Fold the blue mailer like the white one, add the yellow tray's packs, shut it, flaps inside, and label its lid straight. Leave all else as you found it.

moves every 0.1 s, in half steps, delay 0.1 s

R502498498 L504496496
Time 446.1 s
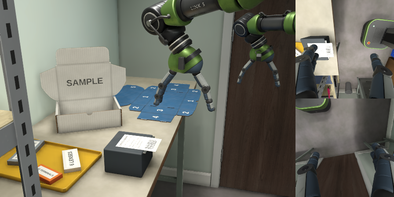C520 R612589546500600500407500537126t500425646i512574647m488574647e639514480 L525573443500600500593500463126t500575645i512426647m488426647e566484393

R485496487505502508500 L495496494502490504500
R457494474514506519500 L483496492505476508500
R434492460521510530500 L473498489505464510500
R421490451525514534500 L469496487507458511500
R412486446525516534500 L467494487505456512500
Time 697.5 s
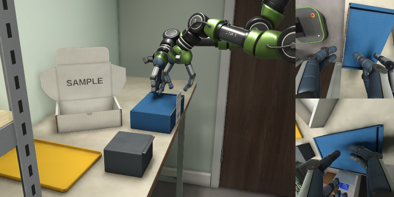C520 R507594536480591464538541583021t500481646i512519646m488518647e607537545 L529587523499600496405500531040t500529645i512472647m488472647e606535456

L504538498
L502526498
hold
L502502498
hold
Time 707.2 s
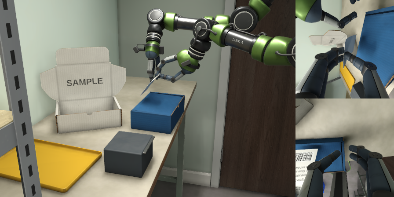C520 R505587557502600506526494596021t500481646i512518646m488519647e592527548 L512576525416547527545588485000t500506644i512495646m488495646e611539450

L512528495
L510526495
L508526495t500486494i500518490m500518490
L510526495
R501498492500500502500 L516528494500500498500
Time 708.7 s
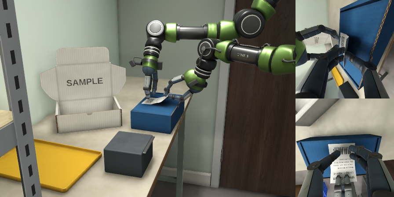C520 R501598529500600507526493596021t500481646i512518646m488519647e591528536 L519594522420554526551584483000t500507644i512495646m488495646e614541448

R506522495
hold
hold
Rt500497501
hold
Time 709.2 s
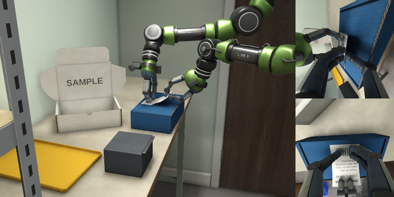C520 R501600528500600505526495596019t500483644i512518646m488519647e590527536 L519594522420554526551584483000t500507645i512496646m488495646e614541448

R506510501t500496502
Rt500495502
R506510501502500498500t500495503 Lt500488495i500513494m500513494
Lt500496498i500504498m500505498
Rt500494503 Lt500501500i500499500m500499500
Lt500502500i500498500m500498500
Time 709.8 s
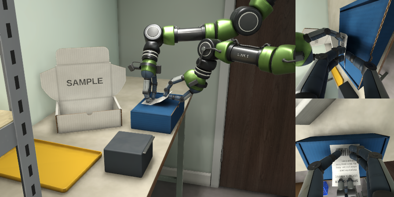C520 R501599529500600505526495596019t500483645i512518646m488519647e590527536 L520594522420554526551584483000t500508645i512495646m488494646e614541448

Rt500493503 Lt500503500i500497500m500497500
Lt500504500i500496500m500496500
Lt500512500i500489500m500489500
Rt500492502 Lt500513500
Lt500512500i500492500
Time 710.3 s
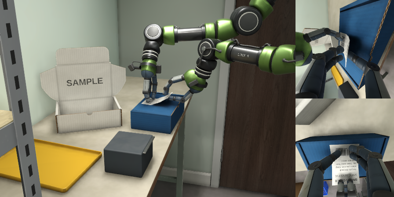C520 R501599529500600505526495596019t500482645i512518646m488519647e590527536 L520594522420554526551584483016t500519645i512486646m488486646e614541448

Lt500507500
Rt500492503 Lt500504500
Rt500491503 Lt500501500
Lt500499500
Lt500498500
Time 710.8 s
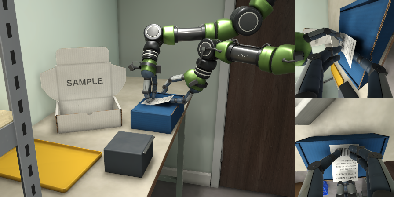C520 R501599529500600505526495596020t500482645i512518646m488519647e590527536 L520594522420554526551584483026t500525645i512482646m488482646e614541448

Lt500497500
Rt500490503 Lt500497500
Lt500497500
hold
Lt500498500
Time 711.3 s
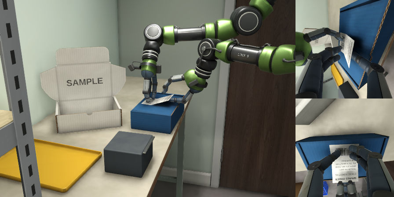C520 R501599529500600505526495596020t500482645i512518646m488519647e590527536 L520594522420554526551584483022t500521645i512482646m488482646e614541448

L500500500t500498501
Rt500489503
hold
hold
L500498500
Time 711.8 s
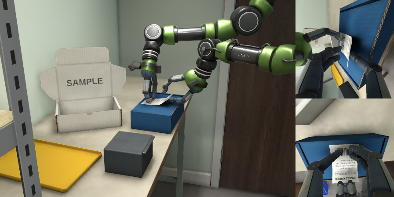C520 R501599529500600505527495596020t500481645i512518646m488519647e590527536 L520594522420554526551584483020t500520646i512482646m488482646e614541448

hold
hold
Rt500489503 L506498497
L514498495t500501499
Rt500488503 L521496492
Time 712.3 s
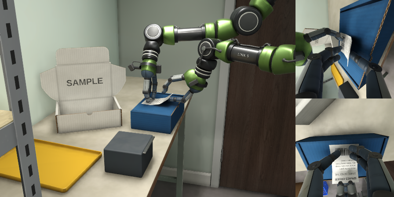C520 R501599529501600505526495596020t500481645i512518646m488519647e590527536 L520594522420554526551584483020t500520646i512482646m488482646e614541447

L527494489t500500499
L531492487
L535492487t500499500
L537490486
L535490487
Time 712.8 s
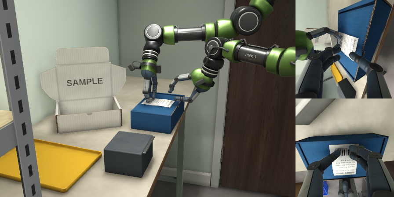C520 R501599529500600505527495596021t500481645i512518646m488519647e590527536 L527592520420554526551584483020t500520645i512482646m488482646e619543443

L525494490
hold
hold
hold
R504494498 L510496483
R510480495 L521492468
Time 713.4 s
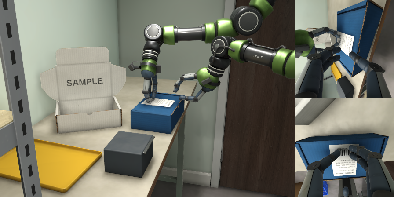C520 R501599529501600505527495596021t500481646i512518646m488519647e590527536 L530592519420554526551584483020t500519645i512482646m488482646e622544441

R536476482t500490502 L530490457
R562482474t500501499 L534488455
R560498476t500508498 L538486452
R537512486t500510498 L538486452
R514524497 L534488455
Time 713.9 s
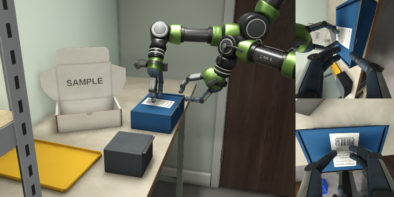C520 R509597525501600506526494596026t500475647i512518646m488519647e600534534 L537589510420554526552584483020t500519645i512482646m488482646e630547432

R502528500 L528492459
L519494470
hold
R502510502
R502508504
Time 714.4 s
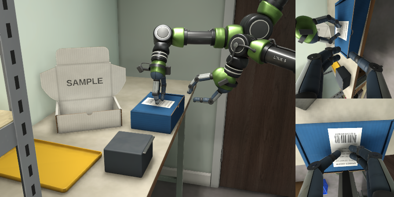C520 R510600525501600506526494596020t500482645i512518646m488519647e600534534 L541588503420554526551584483020t500519645i512482646m488482646e634547427

R502492504t500498501
R508476501
R535472491t500498501
R564480478t500499500
R560500480t500500499
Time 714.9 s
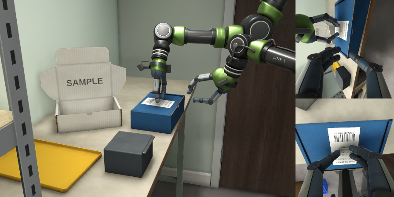C520 R512597525501600506526494596022t500480646i512518646m488519647e605537534 L541588503420554526552584483020t500519645i512482646m488482646e634547427

R537516488
R512524495t500501500
R502528498
R498520500
hold
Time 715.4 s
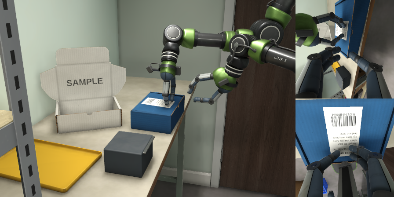C520 R519600522501600506526494596020t500482645i512518646m488519647e609539533 L541588503420554526551584483020t500519645i512482646m488482646e634547427

R502510502t500498501
R502504502
R502482504t500497501
R505454508
R509430527
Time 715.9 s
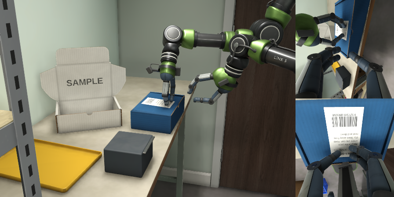C520 R519599523501600506526494596021t500481645i512518646m488519647e609539533 L541588503420554526552584483020t500519645i512482646m488482646e634547427

R517420551t500501500
R523422572t500501500
R524426586
R525430592
R522436588
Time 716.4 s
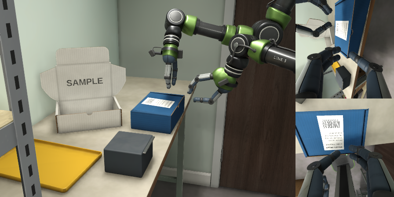C520 R522583536501600506526494596021t500481646i512518646m488519647e611539538 L541588503420554526551584483020t500519645i512482646m488482646e634547427

R518454561
hold
R505490508
hold
hold
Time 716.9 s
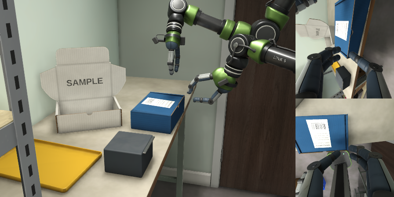C520 R524576546501600506526494596021t500481646i512518646m488519647e610539541 L541588503420554526551584483020t500519645i512482646m488482646e634547427

hold
hold
hold
hold
hold
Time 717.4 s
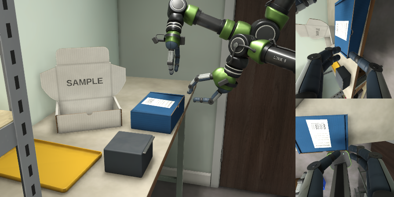C520 R524576546501600506526494596021t500481646i512518646m488519647e610539541 L541588503420554526551584483020t500519645i512482646m488482646e634547427

hold
hold
hold
hold
hold
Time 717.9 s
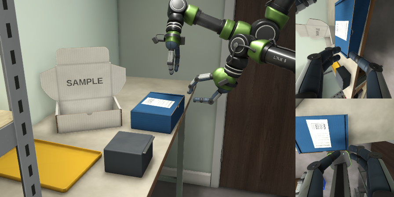C520 R524576546501600506526494596021t500481646i512518646m488519647e610539541 L541588503420554526551584483020t500519645i512482646m488482646e634547427

done
